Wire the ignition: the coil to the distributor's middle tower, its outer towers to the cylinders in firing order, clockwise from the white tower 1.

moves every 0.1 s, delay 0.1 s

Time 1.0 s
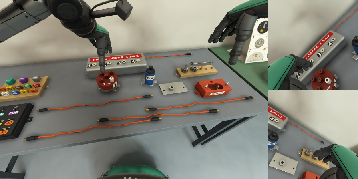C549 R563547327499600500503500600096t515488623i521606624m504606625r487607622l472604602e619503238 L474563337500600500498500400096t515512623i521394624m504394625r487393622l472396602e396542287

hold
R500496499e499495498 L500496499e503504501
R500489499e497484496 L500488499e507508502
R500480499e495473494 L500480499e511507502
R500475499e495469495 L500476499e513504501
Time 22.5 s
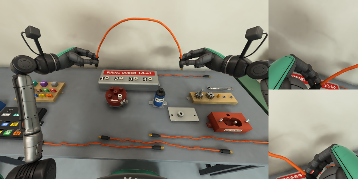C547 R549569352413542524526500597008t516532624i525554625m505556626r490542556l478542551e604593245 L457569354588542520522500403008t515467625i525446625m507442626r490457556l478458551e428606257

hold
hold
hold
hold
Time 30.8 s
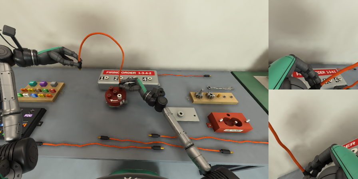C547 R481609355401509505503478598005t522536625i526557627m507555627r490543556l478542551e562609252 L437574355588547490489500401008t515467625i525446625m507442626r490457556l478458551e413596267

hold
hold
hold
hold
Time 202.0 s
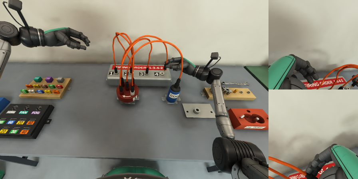C548 R542595376401514500501500600008t514533624i524554625m507558626r490543556l478542551e574598269 L447561364587548493491503400023t515472624i523434625m506434625r490460566l479461560e394578268

R500500500500501500500
R499501500499502500500
R498503500499503500500
R497503500499503499500
R497504501498503499500
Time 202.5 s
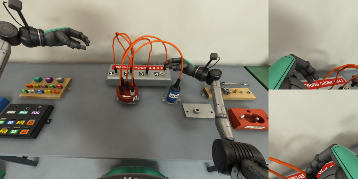C548 R541596376401514503503501600008t514533624i524554625m507558626r490543556l478542551e574599268 L447561364587548493491503400023t515472624i523434625m506434625r490460566l479461560e394578268

R497504501498503499500
R497504501498503500500
R497503500498503500500
R497504501499503499500
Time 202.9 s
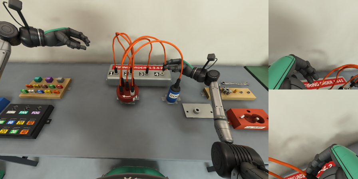C548 R540598376401515507508504600008t514533624i524554625m507558626r490543556l478542551e573600266 L447561364587548493491503400023t515472624i523434625m506434625r490460566l479461560e394578268

R498505500499502499500
R499505500
R500506500
R500506500
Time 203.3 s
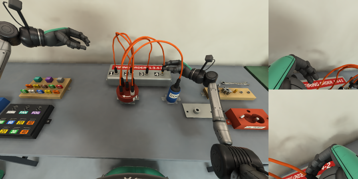C548 R539600377402516509510505599008t514533624i524554625m507558626r490543556l478542551e572601265 L447561364587548493491503400023t515472624i523434625m506434625r490460566l479461560e394578268

R500505500
R500505500
R500507500
R500508500500500500500e505500498 L501500500
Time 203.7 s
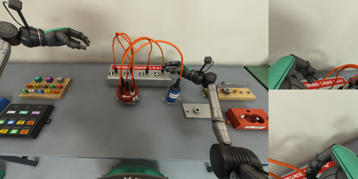C548 R539601377402516509510505599008t515533624i524554625m508558626r490543556l478542551e572601265 L447561364587548493491503400023t515472624i523434625m506434625r490460566l479461560e394578268

R500509500e508499498
R501511499e507499497 L501500501
R500500501500500500500e499500500
R500499500499500500500
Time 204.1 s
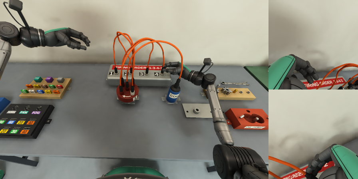C548 R539603377402516509510504599008t515533624i524554625m508558626r490543556l479542550e574601265 L447561364587548493491503400023t515472624i523434625m506434625r490460566l479461560e394578268

hold
hold
hold
L500500499
